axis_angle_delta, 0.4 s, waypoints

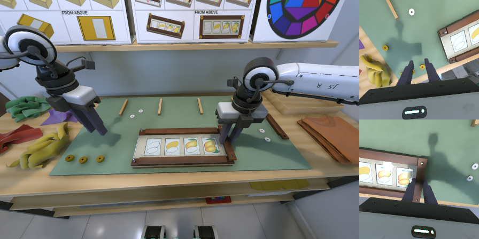R 414 -178 61, 0 0 -100, 2 -100 0, 25. L 418 290 117, 0 0 -100, -27 -96 0, 38. Base. Head 0 46. Camera 151 0 443, 70 0 -72, 0 -100 0

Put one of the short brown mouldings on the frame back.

right position: 0.0 -0.2 -1.7; rotation: -0.09 0.48 -0.87 0.1; gripper: 1.8
left position: 0.0 0.0 0.0
base: 0.0 0.0 0.0
